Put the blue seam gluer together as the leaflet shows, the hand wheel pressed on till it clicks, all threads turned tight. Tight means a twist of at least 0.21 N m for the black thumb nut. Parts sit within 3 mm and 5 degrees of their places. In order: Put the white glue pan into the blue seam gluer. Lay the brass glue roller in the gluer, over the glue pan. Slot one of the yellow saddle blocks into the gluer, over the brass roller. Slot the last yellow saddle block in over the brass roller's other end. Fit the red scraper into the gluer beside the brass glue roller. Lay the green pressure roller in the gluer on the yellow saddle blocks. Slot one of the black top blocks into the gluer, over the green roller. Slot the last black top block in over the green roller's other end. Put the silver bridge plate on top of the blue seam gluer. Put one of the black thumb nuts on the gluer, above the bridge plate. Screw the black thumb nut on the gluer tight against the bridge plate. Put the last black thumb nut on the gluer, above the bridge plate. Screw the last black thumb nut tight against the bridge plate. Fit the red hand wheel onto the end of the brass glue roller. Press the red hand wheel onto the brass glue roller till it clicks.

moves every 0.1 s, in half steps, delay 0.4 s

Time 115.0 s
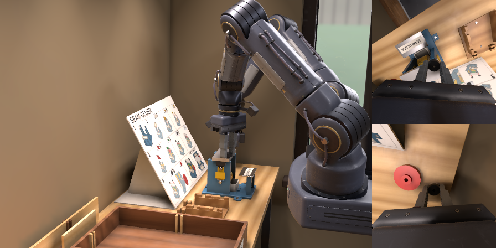C512 R546636706499600500505500600026e583510688 L534605625500600500426500433026e535503560

L502498499503404500500
L502498499501394502500
L502498499500396500465
L502498499500396500500
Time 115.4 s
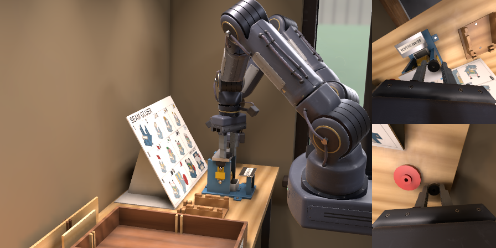C512 R546636706499600500505500600026e583510688 L534606625500600499430499428034e536502561

L500498497500418500500
L500498497500462500500
L500500497500516500500
L500500497500564500500e485508493
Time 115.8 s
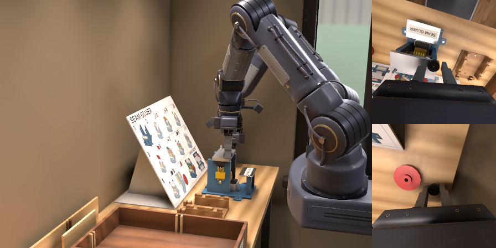C512 R546636706499600500505500600026e583510688 L534606625500600500498500400034e542499564

L500500497500594500500
L503500498500602500500
L502500496500604500500
L502500496500604500500
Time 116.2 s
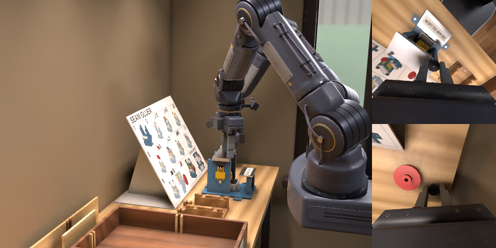C512 R546636706499600500505500600026e583510688 L534606625500600500529500404026e544497565

L500500497500580500500
L500500497500542500500
hold
hold
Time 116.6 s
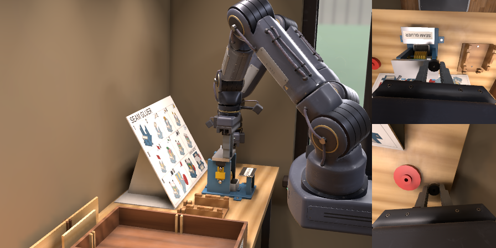C512 R546636706499600500505500600026e583510688 L534606625500600500458500409026e538501562

L502498496500504500510
L502498496500502500509
hold
hold
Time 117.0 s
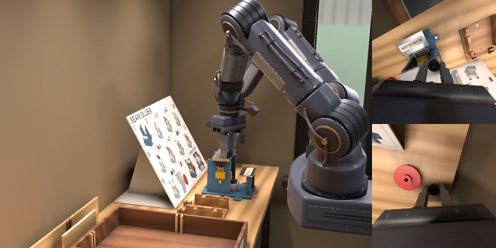C512 R546636706499600500505500600026e583510688 L534606625500600500429500430026e535503560

R500496497
R500484497 L502486499
R501466494500498500500 L502470496
R498450480500484500500 L502454482501488502500
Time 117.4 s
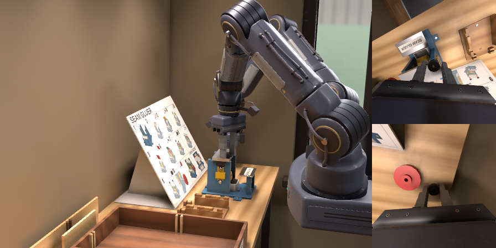C512 R546636706499600500505500600026e583510688 L534606625500600500429500430035e535503560

R493442463500466500500 L500448466501474502500
R487444448500450500500 L502472447500460500500
R484450436500440500500 L503502432500446500500
R483456431502438499500 L505522428500440500500
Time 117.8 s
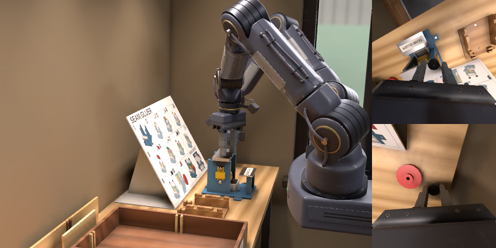C512 R545633706499600500504500600026e584508687 L534603625500600500428500430035e536501559

R483456431500436500500 L507530431500440500500
R484458433500436500500 L514538441500440500500
R484460433500436500500 L520544452500440500500
R483462431500438500500 L523544464500446500500
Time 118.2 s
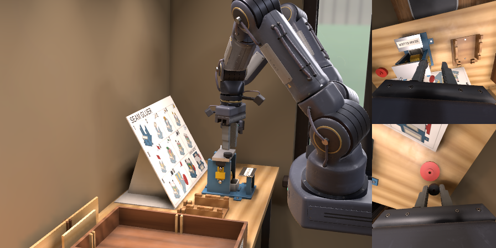C512 R543621695499600500470500595026e589500682 L534597615499600500451500413035e541494550

R484462433500438500500 L527542476500452500500
R486460432499438498500 L524534485500466500500
R484460433499438498500 L517520493500480500500
R483460431500436500500 L508510497500490500500
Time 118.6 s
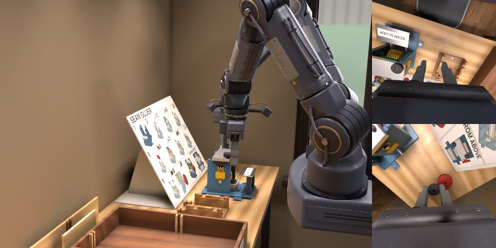C512 R539612680499600501428499569026e592496677 L537605602500600500496500400035e545491546

R484464433500436500500
R485468434498440501500 L502498499
R487478443498448501500
R491496463500466500500
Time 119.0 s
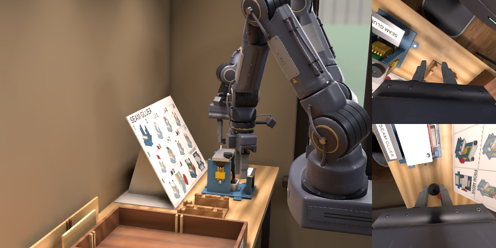C512 R535604666500600500404500528026e593493674 L542613598500600500523500403035e546491551

R496510481500484500500
R500510493
hold
R502500499500500500500
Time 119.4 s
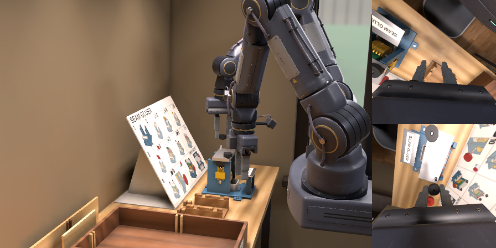C512 R532597652499600500402499483026e592493672 L542613598500600500524500403035e546492552

hold
hold
R501502502
R501504502
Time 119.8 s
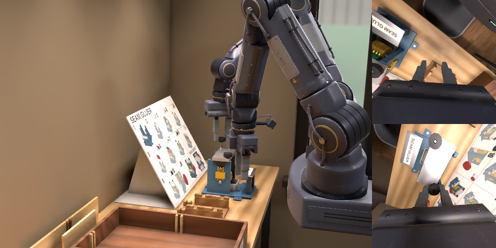C512 R531599649500600500403500475026e590494672 L542613598500600500524500403035e546491552

R500506500
R502508499
R502508499
R502508499
R502508499
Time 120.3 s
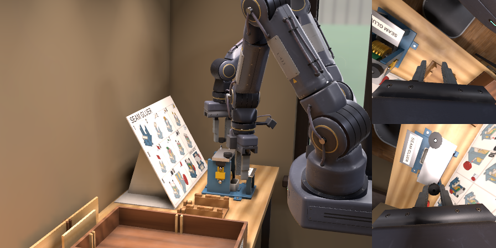C512 R531600650500600500403500475026e589494673 L542613598500600500524500403035e546491552

R503508498
R502510499
R500510497
R500506497
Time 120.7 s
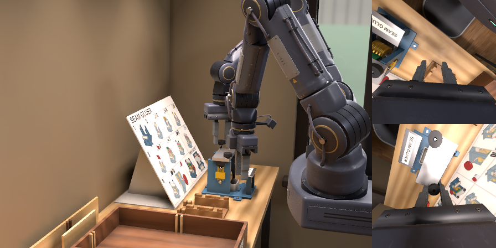C512 R531602650500600500403500475026e588495673 L542613598500600500524500403035e546491552

hold
hold
R503500498500546500500
R503500498500592500500e495494489
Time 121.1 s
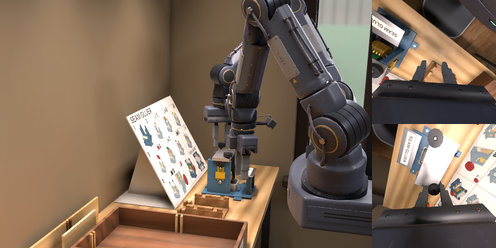C512 R531604650500600500403500475025e587496673 L542613598500600500524500403035e546492552

R502500499499608498500
R500500497499606498500
R500500497500608500500
R500500497500610500500
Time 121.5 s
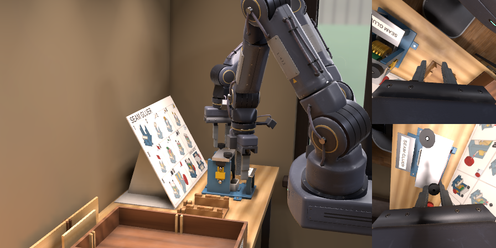C512 R531604650500600500400500500025e586495672 L542613598500600500524500403035e546491552

R500500497500610500500
R499500498500608500500
R499500498500608500500
R500500500500610500500
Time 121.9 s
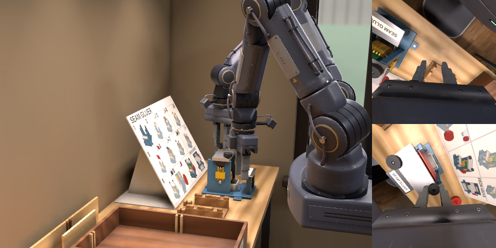C512 R531604650500600500431500572025e586493668 L542613598500600500524500403035e546491552

R500500500500610500500
R500500500500610500500
R500500500500610500500
R500500500500610500500
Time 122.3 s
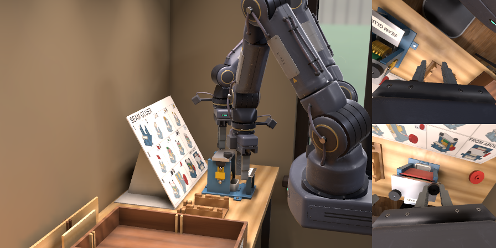C512 R531604650500600500507500600025e585490663 L542613598500600500524500403035e546491552

R500500500500610500500
R501500502500606500500
R501500502499608498500
R501500502499610498500
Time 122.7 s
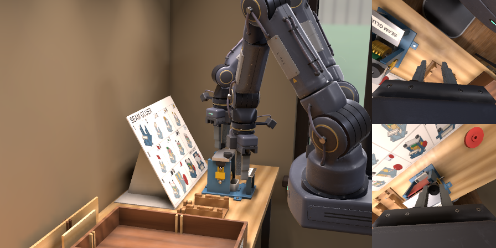C512 R531604650500600500579500562025e584488657 L542613598500600500524500403035e546491552

R501500502500608500500
R501500502500606497500
R503502500500608497500
R503502500500608500500e491500467
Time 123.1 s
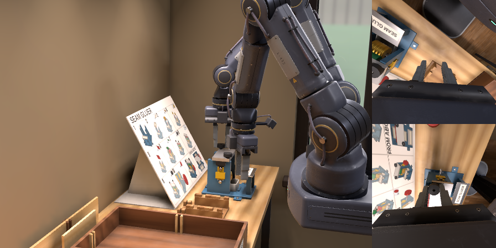C512 R531605649500600499599500483025e583487650 L542613598500600500524500403035e546491552

R503502500500610500500
R503502500499600498510e486504449
R503502500499564498500
R503500500500524500500e491504474
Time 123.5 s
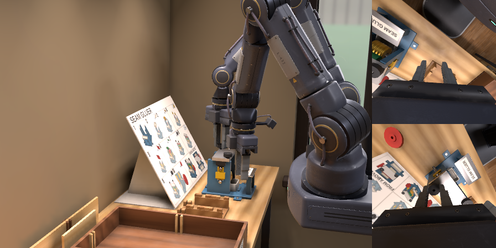C512 R531605650500600500555500416025e581486642 L542613598500600500524500403035e546491552

R503500500
hold
hold
hold
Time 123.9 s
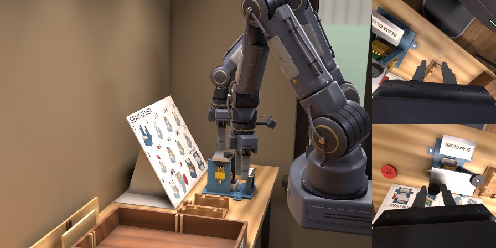C512 R531605650500600499499499400035e579487634 L542613598500600500524500403035e546491552

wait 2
R502498499500454500500
R502498499500408500500
R502498499500392500500
R502498499500394500500
R502498499501392502500
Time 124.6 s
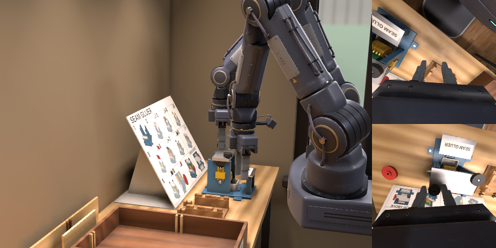C512 R531605650500600499498499400035e579487632 L542613598500600500524500403035e546491552

R502498499501394502500
R502500499500394500500
R502500499500392500500
R502498499500392500500
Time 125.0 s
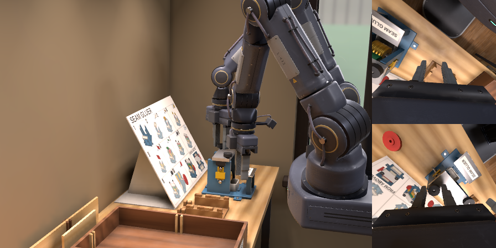C512 R531605650500600500567499426035e580486640 L542613598500600500524500403035e546491552

R502498499500392500500
R502498499500394500500
R502500499500394500500
R502500499500392500500
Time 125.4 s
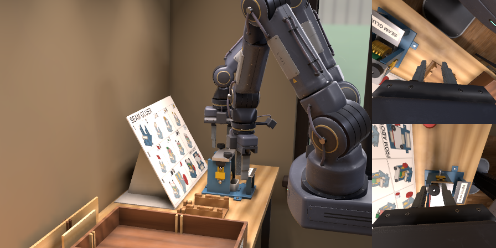C512 R531605650500600500600500498035e582487648 L542613598500600500524500403035e546491552

R502498499500392500500
R502498499500392500500
R502498499500392500500
R502498499500394500500
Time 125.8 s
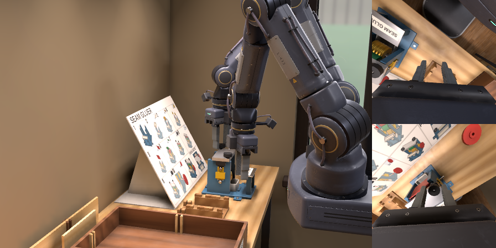C512 R531605650500600500570500571035e583488655 L542613598500600500524500403035e546491552

R502498499500392500500
R502500499500392500500
R502500499500390500500
R502498499498392501500
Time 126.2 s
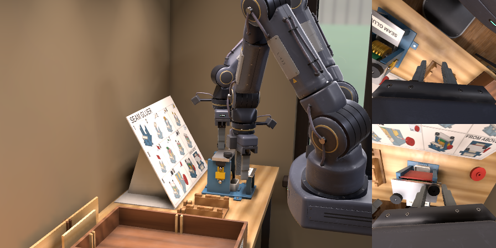C512 R531605650500600500495500600035e584490661 L542613598500600500524500403035e546491552

R502498499498394501500
R502500499501392502500
R502500499501394502500
R503498498500394500500
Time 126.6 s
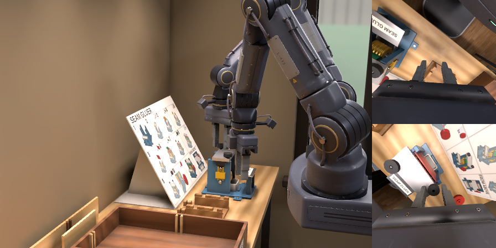C512 R531605650500600500423500563035e585492666 L542613598500600500524500403035e546491552

R502498499500392500465
R502500499500392500500
R502500499500402500500
R500498497501438502500
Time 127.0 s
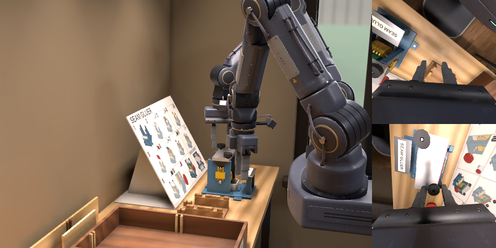C512 R531605650500600500401500487035e586495671 L542613598500600500524500403035e546491552

R502498499501488502500
R502498499500546500500
R502498499500590500500
R502498499500606500500e498490484
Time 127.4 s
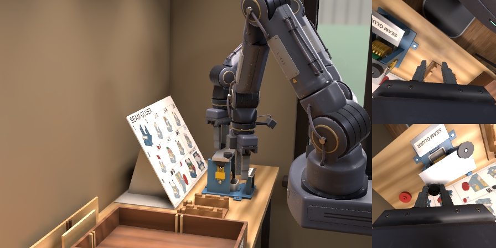C512 R531605650500600500440500420025e586498676 L542613598500600500524500403035e546491552

R502498499500610500500
R502498499500608500500
R502498499500606500500
R502498499500608500500
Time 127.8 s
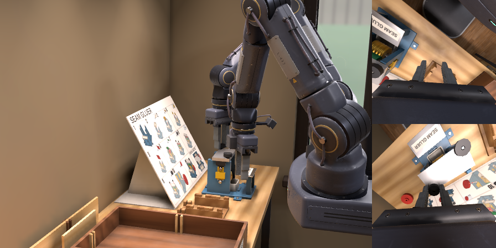C512 R531605650500600500421500438025e586496674 L542613598500600500524500403035e546491552

R502498499500612500500
R502498499500608500500
R502498499500608500500
R502498499500608500500
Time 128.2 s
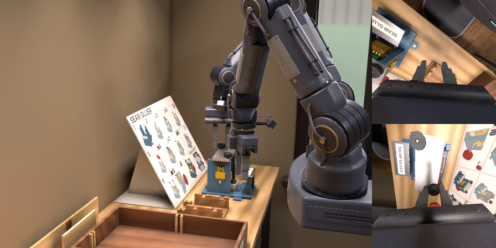C512 R531605650500600500401500516025e586494670 L542613598500600500524500403035e546491552

R502498499499608498500
R500498500499608498500
R500498500500612500500
R500498500500610500500
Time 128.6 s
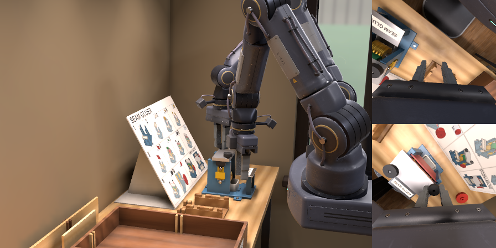C512 R531605650500600500446500584025e585491664 L542613598500600500524500403035e546491552

R500498500500610500500
R500498500500608500500
R500498500500608500500
R500498500500612500500
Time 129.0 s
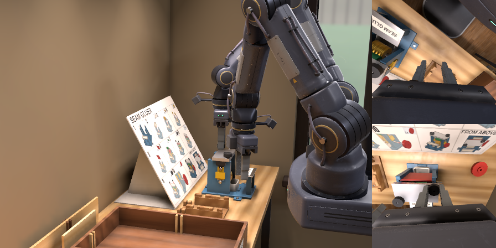C512 R531605650500600500526500597025e584489659 L542613598500600500524500403035e546491552

R501498502500612500500
R501498502500608500500
R501498502500608500500
R501498502500610500500
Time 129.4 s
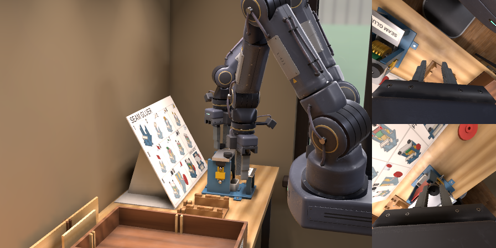C512 R531605650500600500589500546025e583488652 L542613598500600500524500403035e546491552

R503498500500610500500
R503498500500608500500e490500468
R503498500499612498500
R503500500499610498500
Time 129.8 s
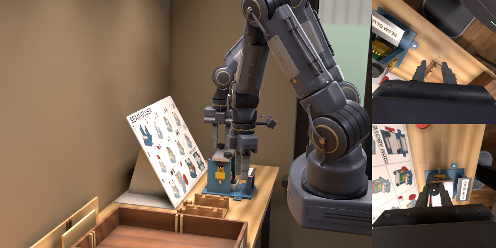C512 R531605650500600500594500465025e581487645 L542613598500600500524500403035e546491552

R503500500500600500510e482510434
R503498500500564500500e484510440
R503498500500524500500
hold
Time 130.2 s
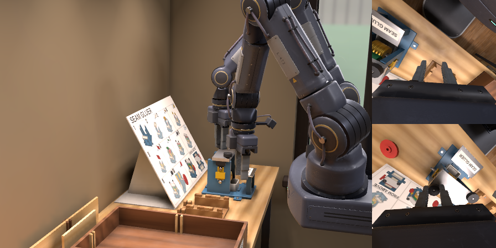C512 R531605650500600500535500407025e579486636 L542613598500600500524500403035e546491552

R503500498499500498500e495504493
hold
R502500499
hold
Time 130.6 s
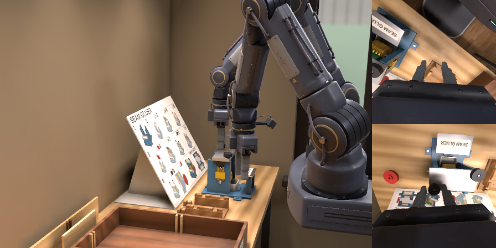C512 R531605650500600500487500401035e577487626 L542613598500600500524500403035e546491552

hold
hold
R502498499501454502500
R502498499501408502500
R502498499500396500500
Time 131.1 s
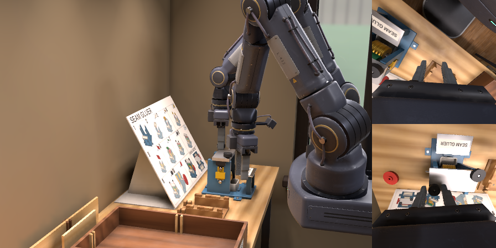C512 R531605650500600499487499401035e577488626 L542613598500600500524500403035e546491552

R502498499500394500500
R502498499500392500500
R502500499500392500500
R502500499498392501500
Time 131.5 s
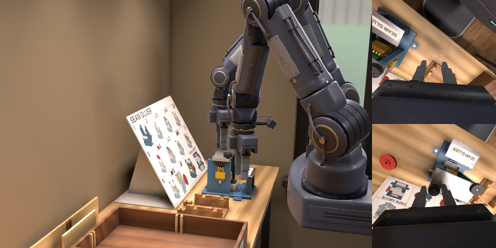C512 R531605650500600500531500405035e578487630 L542613598500600500524500403035e546491552

R502498499498392501500
R503498500500392500500
R502498499500392500500
R502498499500394500500
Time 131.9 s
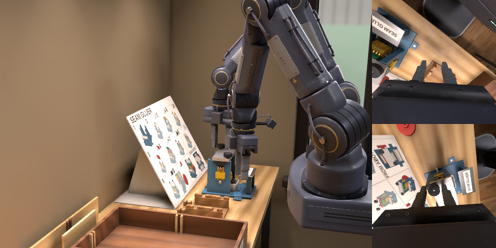C512 R531605650500600500590500457035e580486639 L542613598500600500524500403035e546491552

R502498499501392502500
R502498499500392500500
R502500499500394500500
R502500499500394500500
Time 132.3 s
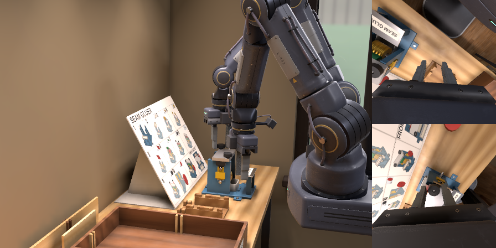C512 R531605650500600499593500537035e582487648 L542613598500600500524500403035e546491552

R502498499500394500500
R502498499498392501500
R502498499498392501500
R502500499500392500500
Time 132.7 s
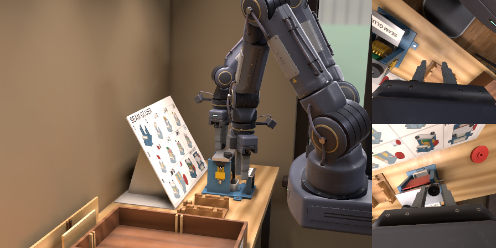C512 R531605650500600500536500593035e583488655 L542613598500600500524500403035e546491552

R502500499501392502500
R502498499501392502500
R502498499500392500500
R502498499500392500500
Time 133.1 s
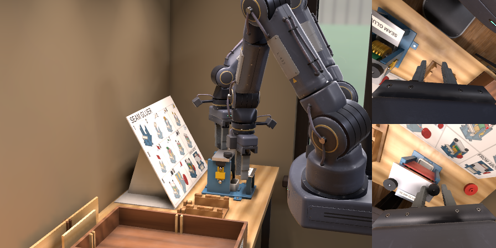C512 R531605650500600499456501590035e584490661 L542613598500600500524500403035e546491552

R502500499501394502465
R502500499500394500500
R502498499500400500500
R502498499500438500500
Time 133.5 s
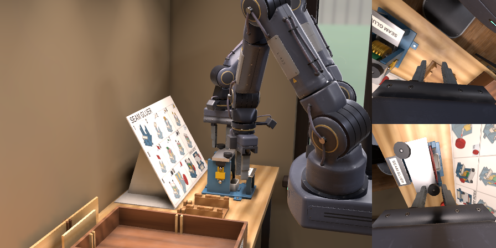C512 R531605650500600499404500529035e585492666 L542613598500600500524500403035e546491552

R503498498500488500500
R503498498498544501500
R503498498500588500500
R503498498500608500500
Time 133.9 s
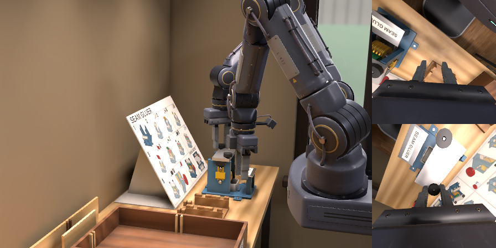C512 R531605650500600500410500456027e585495671 L542613598500600500524500403035e546491552

R500498497500612500500
R500498497500610500500
R500498497500610500500
R500498497500610500500
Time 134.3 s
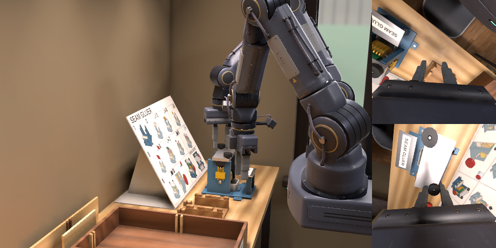C512 R531605650500600499400500495027e585494670 L542613598500600500524500403035e546491552

R500498497500608500500
R499498498499610498500
R499498498499608498500
R500498500500610500500
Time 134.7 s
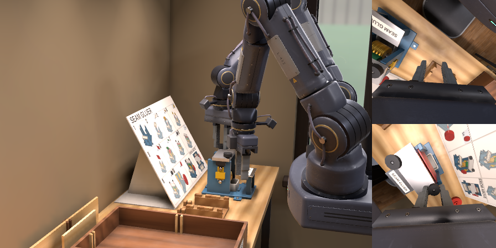C512 R531605650500600499430500572027e585491664 L542613598500600500524500403035e546491552

R500498500500608500500
R500498500500612500500
R500498500500610500500
R500498500500610500500
